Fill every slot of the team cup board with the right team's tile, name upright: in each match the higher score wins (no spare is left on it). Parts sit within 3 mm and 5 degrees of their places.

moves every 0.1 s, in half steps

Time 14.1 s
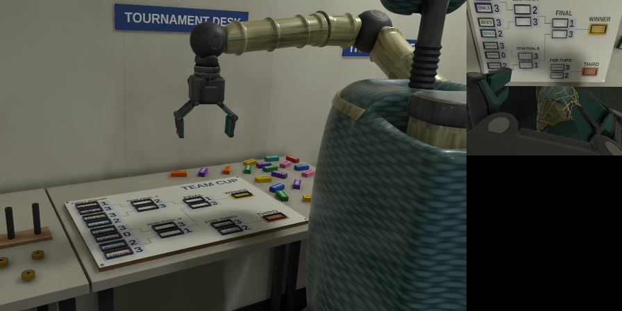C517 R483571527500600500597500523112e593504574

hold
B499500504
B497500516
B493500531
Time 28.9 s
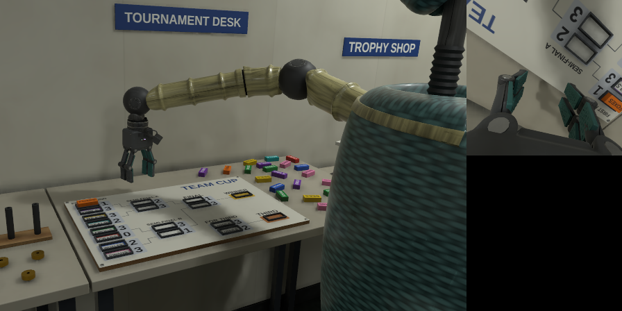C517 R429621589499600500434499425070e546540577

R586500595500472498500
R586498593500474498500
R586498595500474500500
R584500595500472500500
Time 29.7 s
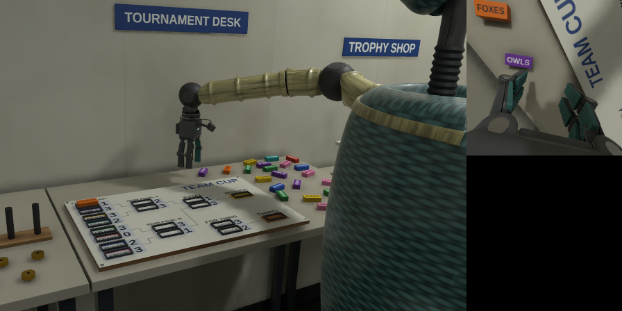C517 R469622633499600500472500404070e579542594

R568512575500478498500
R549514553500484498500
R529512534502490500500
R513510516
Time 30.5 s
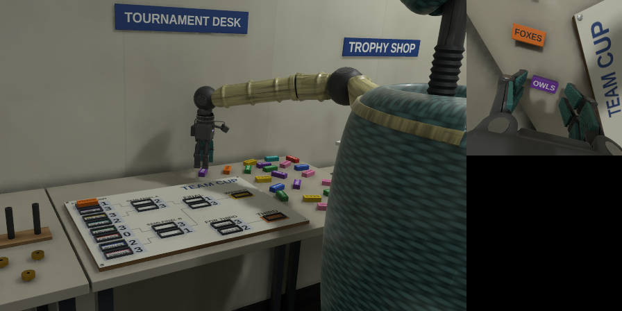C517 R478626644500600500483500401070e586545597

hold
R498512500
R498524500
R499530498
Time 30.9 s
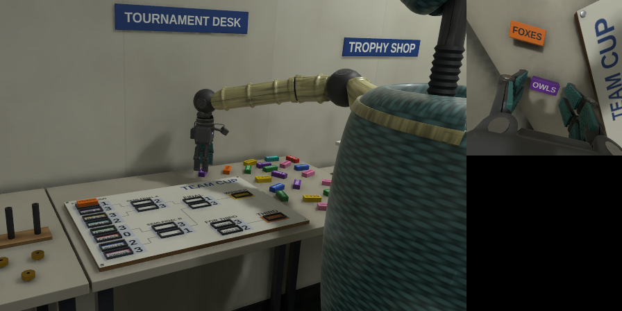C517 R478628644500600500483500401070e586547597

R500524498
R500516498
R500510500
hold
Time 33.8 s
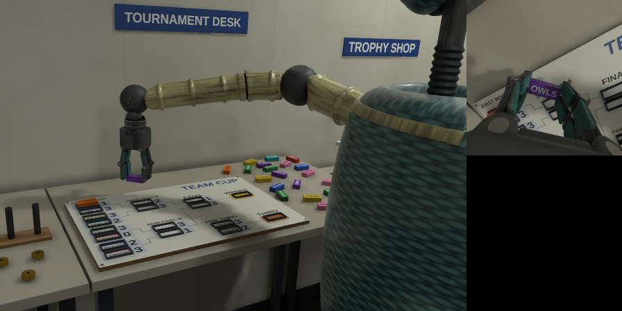C517 R429618580501600500597499474055e546545577

R424502399501432502500
R424504401502432500500
R430508408500438500500
R440512417500446500500
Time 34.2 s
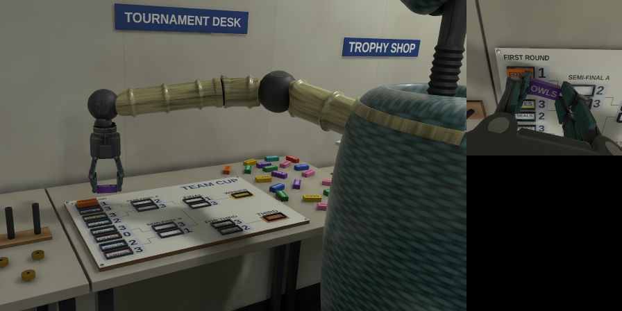C517 R411619556501600500596499529055e529548564

R457512440500460502500
R472512462500474502500
R486512482500488502500
R495510495
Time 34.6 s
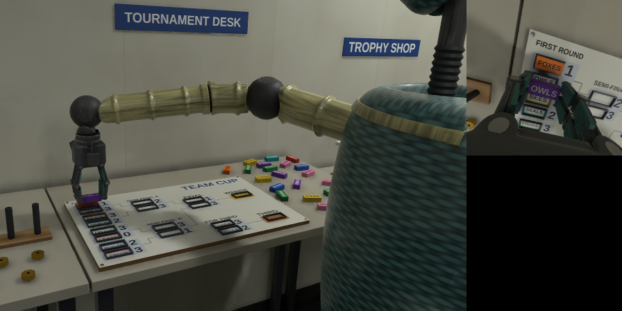C517 R404622547500600500587500549055e523551558

R500506500
R500502500500500500500
R500500500
hold
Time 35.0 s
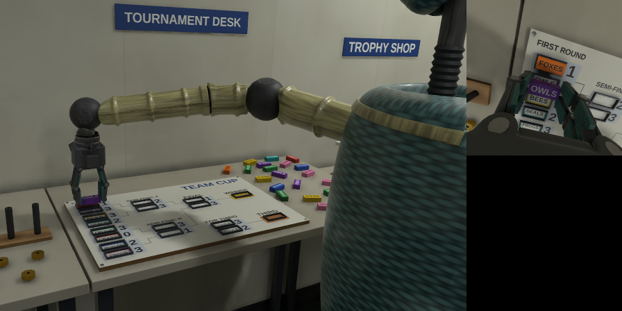C517 R404623547500600500587500549055e522552558

hold
hold
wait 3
R500512500
R500524500
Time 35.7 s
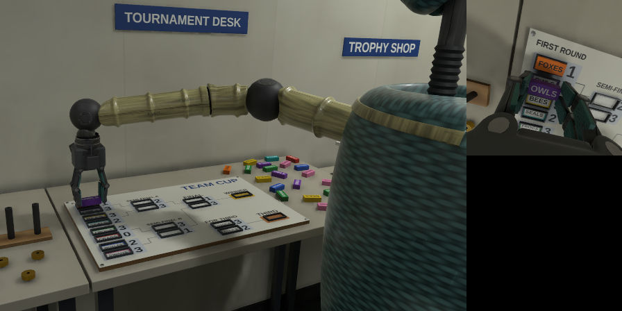C517 R404625547500600500587500549055e522552558

R500528500
R500522500
R500516498
R500510498
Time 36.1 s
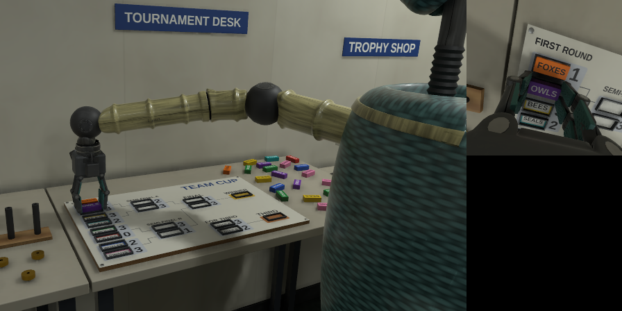C517 R404629547500600500587500549055e522555558

hold
hold
R500500500
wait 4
R500502500500500500515
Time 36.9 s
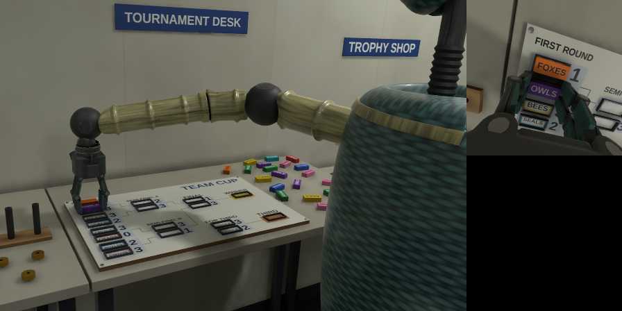C517 R404630547500600500587500549055e522555558

hold
hold
hold
hold
hold
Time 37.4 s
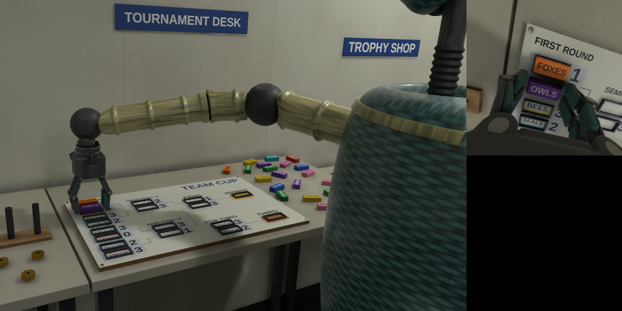C517 R404630547500600500587500549070e522556558

R500490498
R502480500
R503468503
R507464506
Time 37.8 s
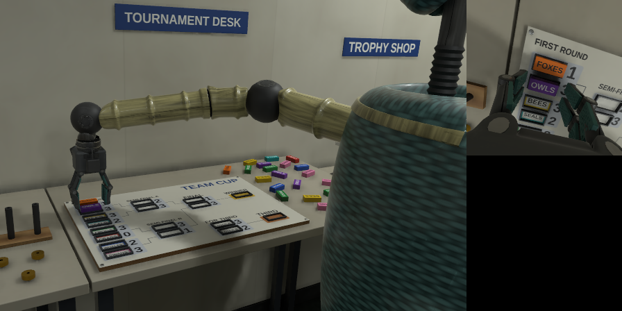C517 R404626547500600500587500549070e523553558

R517468521
R534476539500498500500
R556488563500496500500
R572496582500496500500
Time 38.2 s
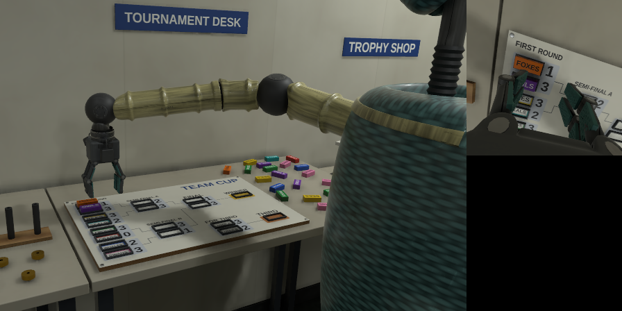C517 R413621558500600500586500551070e530550566

R582500593500496500500
R584500593500494500500
R587498596500494498500
R587498598499494498500
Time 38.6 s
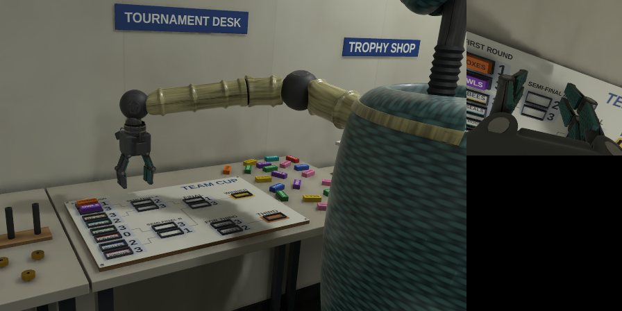C517 R432621578500600500584500554070e549548580

R586498600
R587500598500496500500
R587500598500494500500
R587500596500494498500
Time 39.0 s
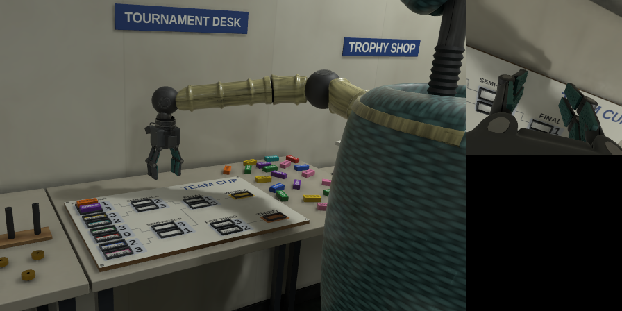C517 R451621600499600500582501558070e568548590

R585500597500496498500
R585500597500496498500e578508528
R587500596500494498500e576512525
R587500596500494500500
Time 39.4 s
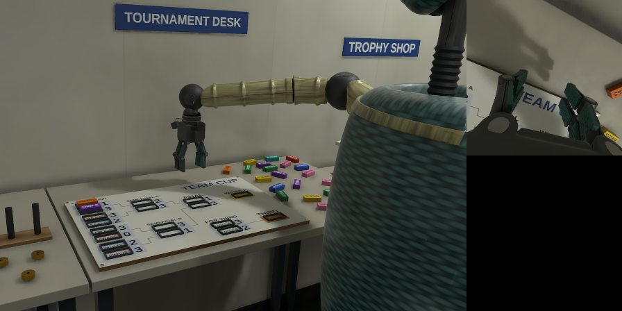C517 R470621621500600500579500561070e585549597

R585500597500494500500
R585498597
R586498595500496498500
R587498596502494499500
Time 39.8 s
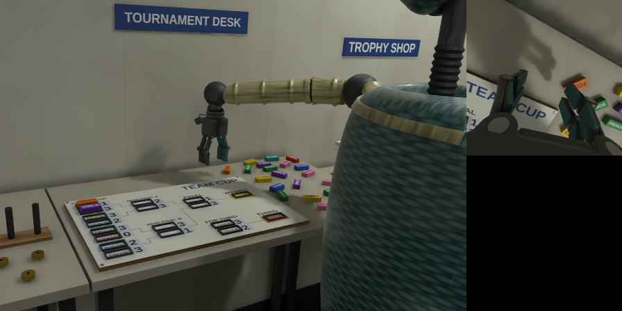C517 R489621642500600499577500564070e599550600

R587500598502494500500
R585500597500496500500
R586502595500496498500
R584504595502494499500
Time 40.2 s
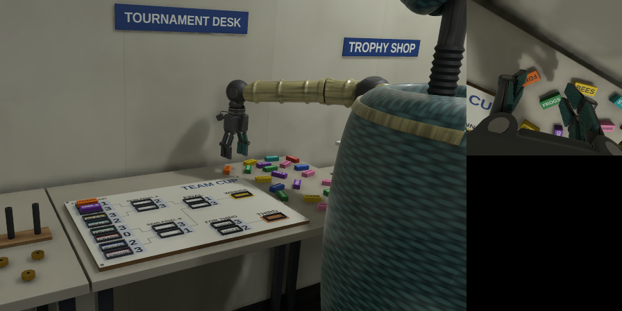C517 R506621661500600499575501566070e610552601

R577508587
R569512577500496500500
R548514555
R531512534502498499500
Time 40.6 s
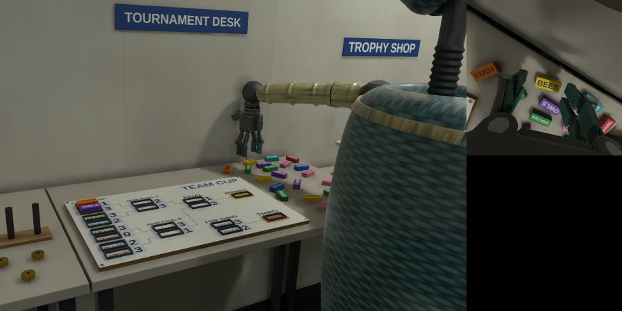C517 R522624678500600499572501569070e613554602

R513512516
R503510505
R500506500
hold
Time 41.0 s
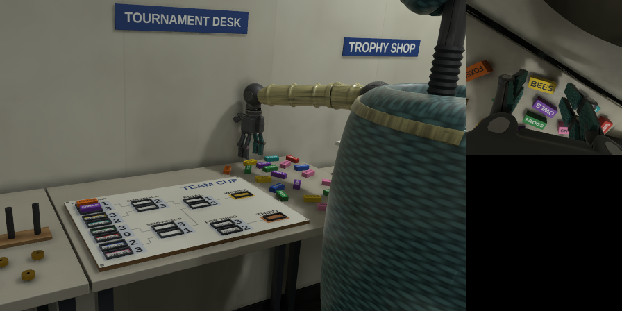C517 R523626680500600500572500569070e613555602

hold
R499498498
hold
hold
R499510496
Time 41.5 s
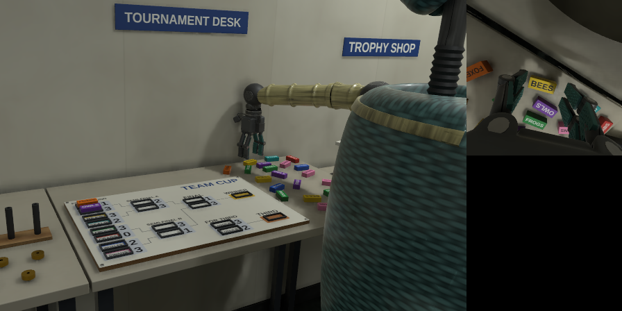C517 R523626680500600500572500569070e614555602

R497520495
R497524497500502500500
R497520497
R499514498
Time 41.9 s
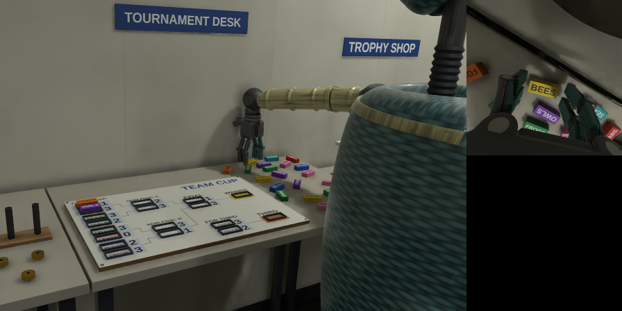C517 R522631679500600500573500568070e613557602

R499508498
hold
hold
R500500500500500500474
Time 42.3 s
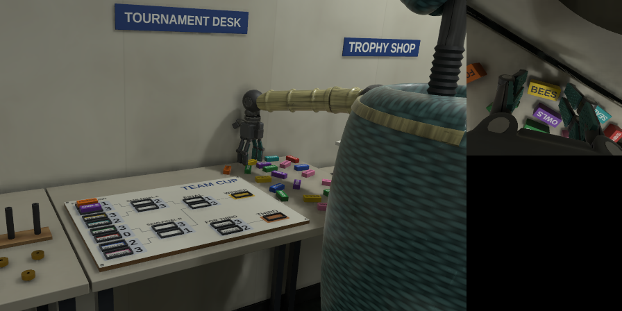C517 R522632679500600500573500569070e613558602

hold
hold
hold
hold
hold
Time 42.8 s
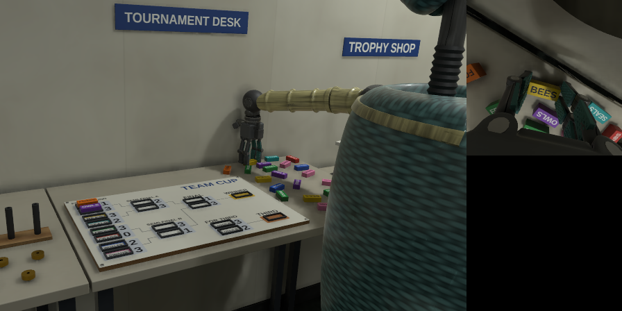C517 R522633679500600500573500569055e613558602

R500486498
R499474498
R496458493
R489448485e504482499
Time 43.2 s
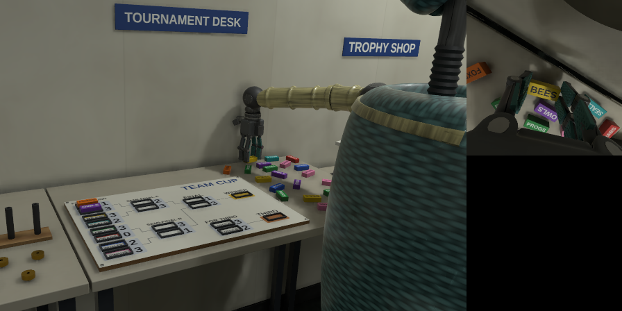C517 R522628678500600500573500569055e614556602

R475446467e502480499
R458456446500502500500e499480498
R438472425500504500500
R428484408498504500500
